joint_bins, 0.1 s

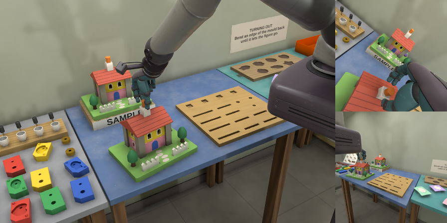R joints -72 64 -50 102 59 12 9, 531 233 175, 0 0 -100, 97 -25 0, 39, tips 15 20 125, 23 74 126, 6 74 126, -10 40 66, -21 40 59. Torso joints 860. Base. Camera -181 748 671, 64 -56 -52, -67 -74 -4

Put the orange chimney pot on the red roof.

125 125 122 129 125 133 130 103 128 128 128 128 128 128 128 128 128 128 128 128 128 128 128 128 128 128 128
